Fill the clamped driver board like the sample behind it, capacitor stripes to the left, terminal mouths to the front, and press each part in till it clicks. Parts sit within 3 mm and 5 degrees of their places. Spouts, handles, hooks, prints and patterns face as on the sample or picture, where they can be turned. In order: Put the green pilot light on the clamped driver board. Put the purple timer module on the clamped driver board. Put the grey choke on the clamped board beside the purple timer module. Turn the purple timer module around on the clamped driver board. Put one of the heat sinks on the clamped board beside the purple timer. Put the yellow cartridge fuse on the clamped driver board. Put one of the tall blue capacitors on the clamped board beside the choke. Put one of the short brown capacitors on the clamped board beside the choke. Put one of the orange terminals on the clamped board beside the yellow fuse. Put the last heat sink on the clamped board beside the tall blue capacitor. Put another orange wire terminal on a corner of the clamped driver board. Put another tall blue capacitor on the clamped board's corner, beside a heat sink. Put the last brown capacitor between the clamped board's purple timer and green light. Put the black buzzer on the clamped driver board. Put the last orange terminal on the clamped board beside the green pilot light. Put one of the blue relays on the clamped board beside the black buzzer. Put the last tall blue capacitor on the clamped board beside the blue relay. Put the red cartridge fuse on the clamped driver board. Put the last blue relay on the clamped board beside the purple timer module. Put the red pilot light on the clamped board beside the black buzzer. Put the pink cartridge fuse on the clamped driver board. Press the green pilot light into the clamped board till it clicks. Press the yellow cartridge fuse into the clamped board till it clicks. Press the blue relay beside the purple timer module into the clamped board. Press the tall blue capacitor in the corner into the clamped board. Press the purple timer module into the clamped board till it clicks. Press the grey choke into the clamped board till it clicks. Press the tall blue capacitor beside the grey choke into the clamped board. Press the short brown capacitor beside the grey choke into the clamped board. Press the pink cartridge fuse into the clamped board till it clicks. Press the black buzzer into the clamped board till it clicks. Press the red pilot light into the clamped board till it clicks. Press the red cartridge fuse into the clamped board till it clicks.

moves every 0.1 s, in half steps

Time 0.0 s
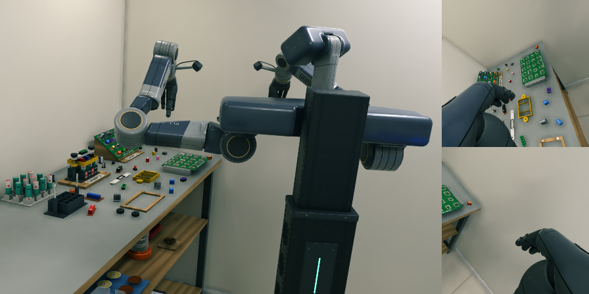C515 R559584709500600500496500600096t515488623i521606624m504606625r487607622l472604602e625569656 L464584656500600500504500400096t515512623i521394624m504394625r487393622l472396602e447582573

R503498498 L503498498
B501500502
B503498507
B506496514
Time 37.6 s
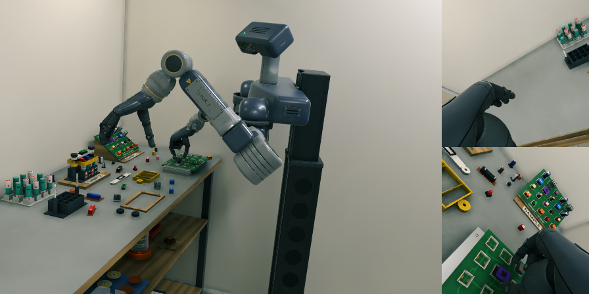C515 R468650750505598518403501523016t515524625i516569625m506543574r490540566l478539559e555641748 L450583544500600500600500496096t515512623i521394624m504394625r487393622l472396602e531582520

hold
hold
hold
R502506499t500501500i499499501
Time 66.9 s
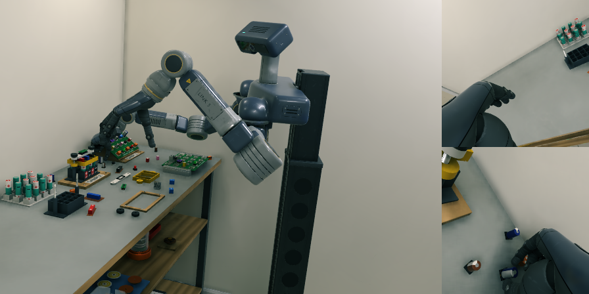C515 R384659744498598519400500494013t515527624i515567626m507543574r490540566l478539559e487618749 L450583544500600500600500496096t515512623i521394624m504394625r487393622l472396602e532582520

hold
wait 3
Rt500505500i500494500
R503500501
Rt500505500i500494500
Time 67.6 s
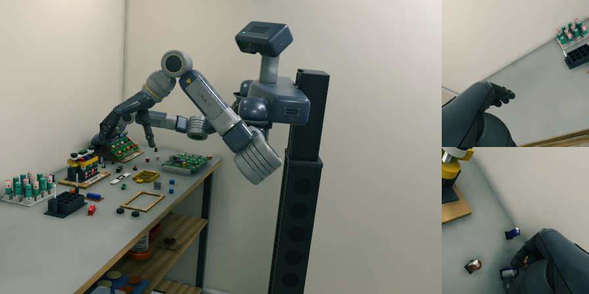C515 R384659744498598519400499494007t515530624i515562626m507543574r490540566l478539559e487618749 L450583544500600500600500496096t515512623i521394624m504394625r487393622l472396602e532582520

Rt500504500i501494500
Rt500504500i501494500
Rt500503499i501496498l501500500
R503494501t501508498i501492497m500500498r500500498l501500499
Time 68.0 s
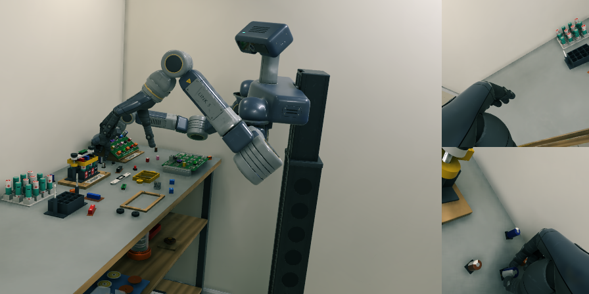C515 R384659744498598519400499494005t515532625i516559626m507543574r490540566l478539559e487618749 L451583544500600500600500496096t515512623i521394624m504394625r487393622l472396602e532582520

R507486500500502500500t501511496i501489496m500500497r500500497l501500497
R526466497500510500500m500500497r500500497
R549452492500518500500t501512496i502489496m500500497r500500497l501500497e521494525
R578450487500528500500m500500497r500500497
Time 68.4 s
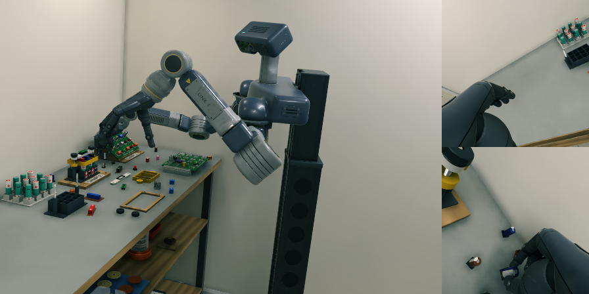C515 R389653743500598519400499501003t515533624i516559626m507544571r490540562l479539556e490618752 L450583544500600500600500496096t515512623i521394624m504394625r487393622l472396602e532582520

R603458486500536500500t501511497m500500497r500500497l500501498
R617476490499540498500m500500497r500500497l500500498
R621492497499542498500e556530516
R620498507499542498500m500500497r500501497l500501498e557528515
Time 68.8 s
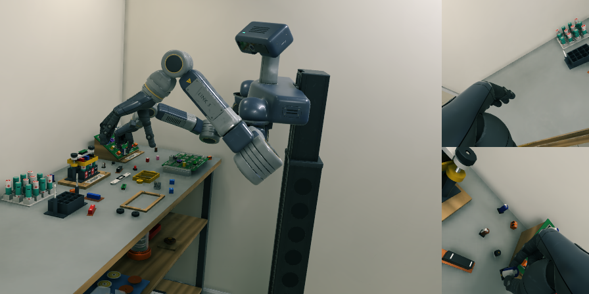C515 R413647741504598519404499529003t515533624i516559625m507544567r490540559l479539553e502624757 L451583544500600500600500496096t515512623i521394624m504394625r487393622l472396602e532582520

R617500518501542497500e557530511
R614502533501542497500m500500497e559530505
R609502545499542498500m500501498r499501499l500501499e563526505
R604500560499544498500e565522504
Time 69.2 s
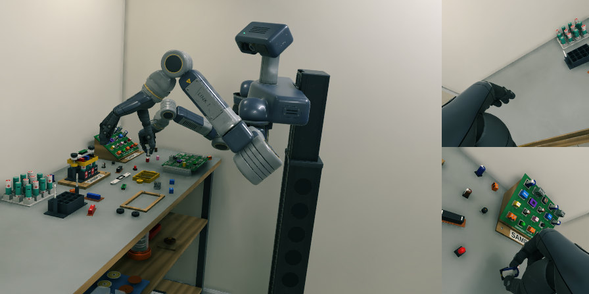C515 R437647747510598516418499557004t515533624i516559625m507544564r490541557l479541552e516630759 L450583544500600500600500496096t515512623i521394624m504394625r487393622l472396602e532582520

R600500572499544498500e568518502
R595500579501542497500m500500499r500502499e567514500
R587502581501540497500e563510498
R571504570499534498500e549508497
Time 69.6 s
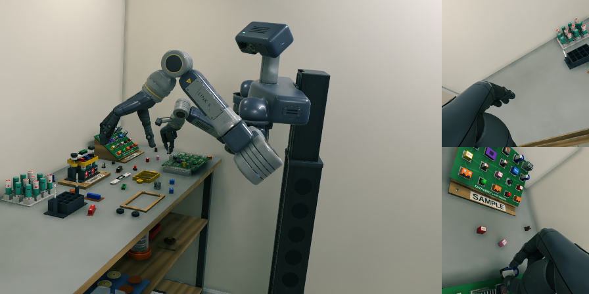C515 R457647763514598512440499580004t515533624i516559625m507545563r490543556l478541551e532634759 L451583544500600500600500496096t515512623i521394624m504394625r487393622l472396602e532582520

R552506553499526498500e535506496
R530512531501516497500
R513516514502508499500
R505512504
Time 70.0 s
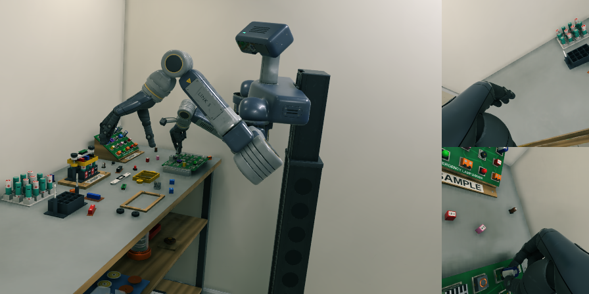C515 R465650771517598510451500587004t515533624i516559625m507545562r490543556l478541551e537635757 L450583544500600500600500496096t515512623i521394624m504394625r487393622l472396602e532582520

hold
hold
hold
R502504499500502500500
R503508498499504498500
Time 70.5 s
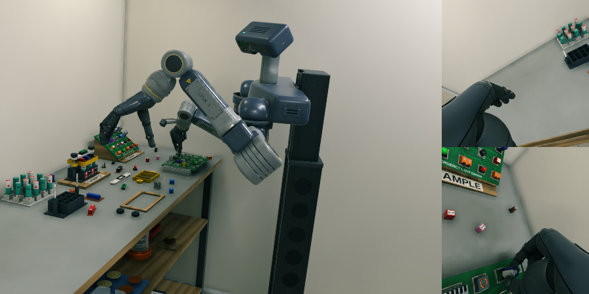C515 R465651771517598510452499588004t515533624i516559625m507545562r490543556l478541551e538636757 L450583544500600500600500496096t515512623i521394624m504394625r487393622l472396602e532582520

R503510498499504498500
R502510499
R501508502
R501506502
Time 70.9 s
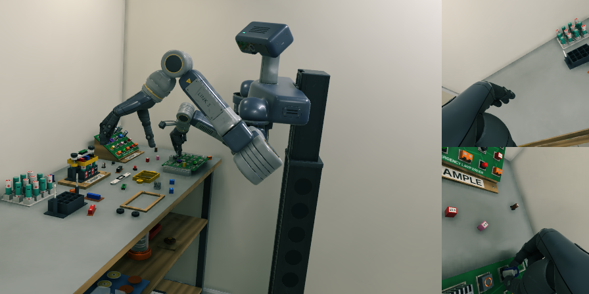C515 R465653771518598509454500589004t515533624i516559625m507545562r490543556l478541551e538637756 L450583544500600500600500496096t515512623i521394624m504394625r487393622l472396602e532582520

Rt502512497
hold
hold
R503508501t503518494i503483494m500500501r500500501
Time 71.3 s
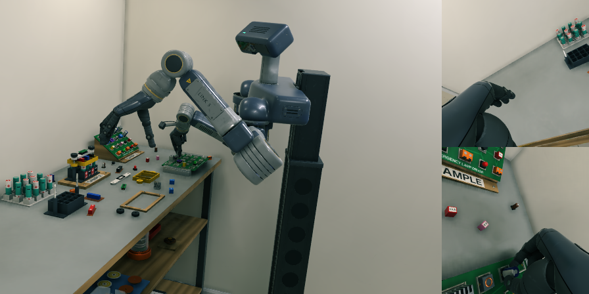C515 R465653771518598509454500589004t515533624i516559625m507545562r490543556l478541551e538637756 L451583544500600500600500496096t515512623i521394624m504394625r487393622l472396602e532582520

R503516501t504525490i505476490
R502520499
R503524501t504525490i505475489r500500499
R503524501t503524491
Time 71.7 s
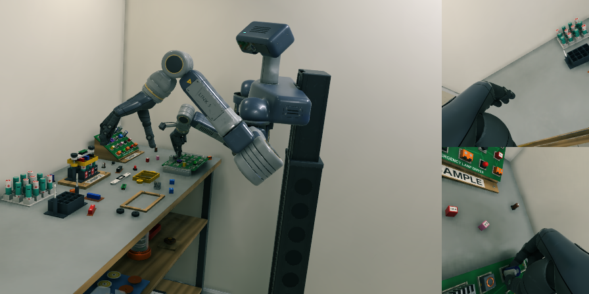C515 R465654771517598510454499589002t514535624i516559625m507545563r490543557l478541551e538638755 L451584543500600500600500496096t515512623i521394624m504394625r487393622l472396602e532582520

R501524502
hold
R503524501
hold
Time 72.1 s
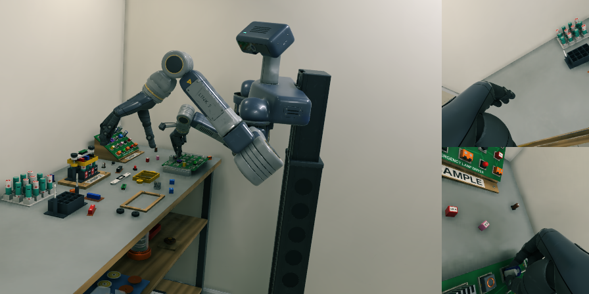C515 R465654771517598510454498589002t513535624i516559625m507545563r490543556l478541551e538638755 L451584544500600500600500496096t515512623i521394624m504394625r487393622l472396602e531582520

hold
R503510501t502512496i502486495
R503498501t501500500i500499500
R503498501t500499500i500501500
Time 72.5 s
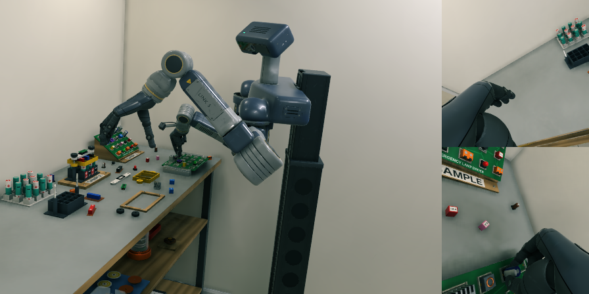C515 R465654771518598510454500589004t514533624i516559626m507545563r490543556l478541551e538638755 L451584544500600500600500496096t515512623i521394624m504394625r487393622l472396602e531582520

Rt500498500i500503500
Rt500497500i500503500
R503498501t500495500i499506500m500500502r500499502l500499501
Rt501496500i499504500m500499505r500500504l501497503
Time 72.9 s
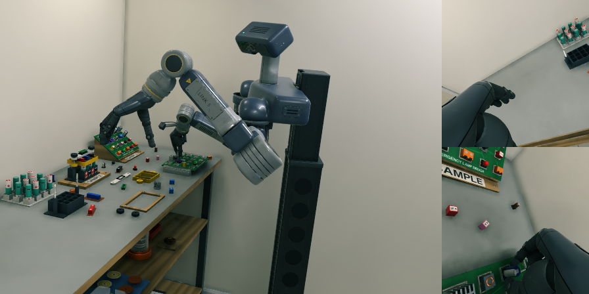C515 R465654771518598509454500589010t513530624i515564626m507545564r490543556l478541551e538638755 L451583544500600500600500496096t515512623i521394624m504394625r487393622l472396602e532582520

R501498502m500499504r500499503l501498505
R502490499500498500500m500498505r500498506
R501476497500494500500m499498504r500498505l500500502e496486514
R494454490500484500500m499499504r500499505l500500502e491474524
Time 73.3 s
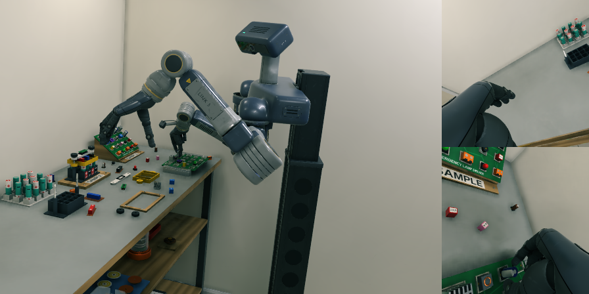C515 R465651771518598510452500588012t514527624i515566626m507542570r490540563l479539556e537636757 L450583544500600500600500496096t515512623i521394624m504394625r487393622l472396602e532582520

R487436482500470500500r500500502e486468527
R479442468500450500500m500501502r500500502l500500502e494472522
R476460458500438500500e505482513
R477480456498432501500l500500502e516492504
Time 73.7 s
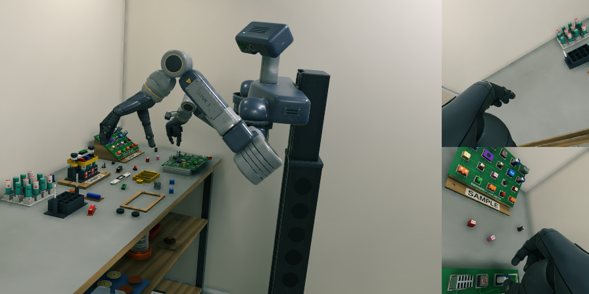C515 R460640764514598515425500566012t514527624i515567626m506542573r490540566l478539558e536631761 L450583544500600500600500496096t515512623i521394624m504394625r487393622l472396602e532582520

R478494455497430499500m500501501
R483500454497428499500m500501501
R488500456498430501500m500501501
R496500458498430501500
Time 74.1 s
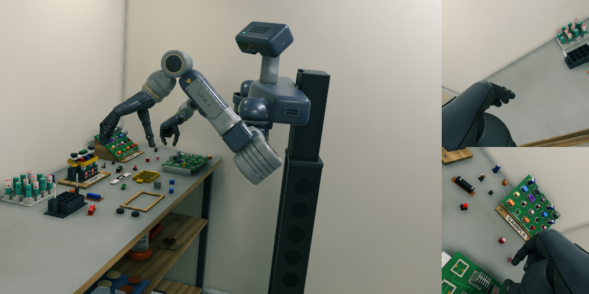C515 R456639754505598519402501519013t514527624i515567626m506543574r490540566l478539560e541631761 L450583544500600500600500496096t515512623i521394624m504394625r487393622l472396602e532582520

R504500463500428500500e529500497
R513500467500428500500e530496499
R520500467500430500500e526498497
R529500470497430499500e521500497
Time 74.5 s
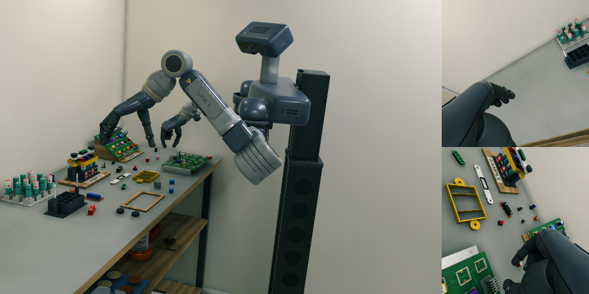C515 R458639746495598520406502466013t514527624i515567626m506543574r490540566l478539560e546631760 L451583544500600500600500496096t515512623i521394624m504394625r487393622l472396602e532582520

R535500473499428498500e520498498
R543500475500428500500e515496498
R549500476500428500500e513496499
R552506479499430498500e510496501
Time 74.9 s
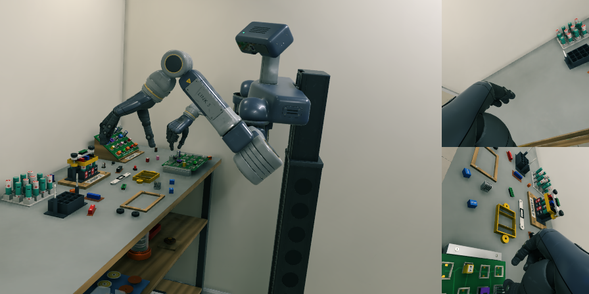C515 R466639740485598514436502423013t514527624i515567626m506544574r490540566l478539560e550630760 L450583544500600500600500496096t515512623i521394624m504394625r487393622l472396602e532582520

R551514480499432498500e506498499
R542532485500444500500
R531546489502458499500
R518542494501476497500
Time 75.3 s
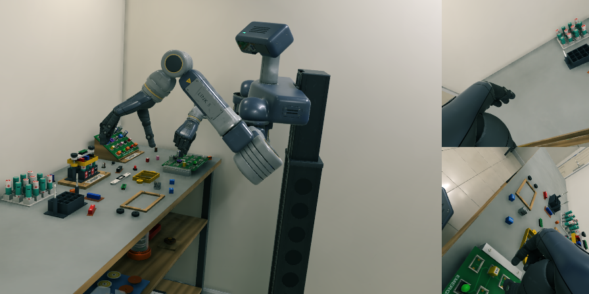C515 R474646737481598508474502404013t514527624i515567626m506544574r490540566l478539560e553632757 L450583544500600500600500496096t515512623i521394624m504394625r487393622l472396602e532582520

R509528499499490498500
R504512500
hold
hold
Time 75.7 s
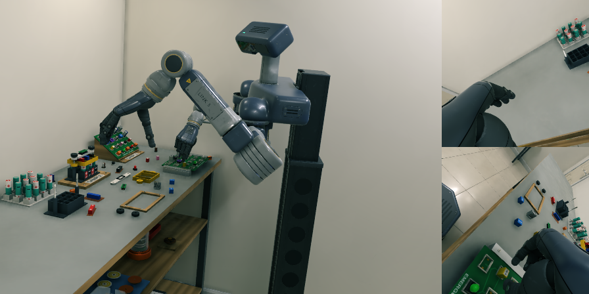C515 R475649736481598506478502402013t514527624i515567626m506544574r490540566l478539560e553634756 L450583544500600500600500496096t515512623i521394624m504394625r487393622l472396602e532582520

R502506499497506499500
R502512499495510499500
R503514501
R503514501
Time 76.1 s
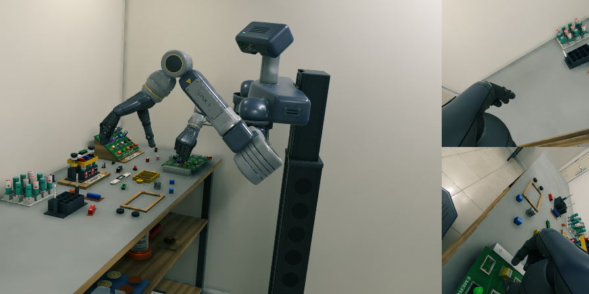C515 R475652736482598505474500403013t514527624i515567626m506544574r490540566l478539560e554636754 L450583544500600500600500496096t515512623i521394624m504394625r487393622l472396602e532582520

R501510502
R501508502
hold
hold
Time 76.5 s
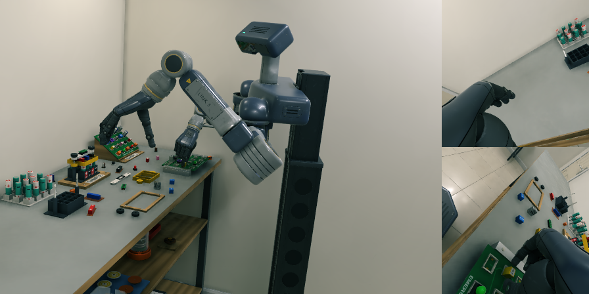C515 R475653736482598505474500403013t514527624i515567626m506544574r490540566l478539560e554637753 L450583544500600500600500496096t515512623i521394624m504394625r487393622l472396602e532582520

hold
Rt501504501i501494500
R502502499
Rt501505500i501493500
Rt500506500i500494500
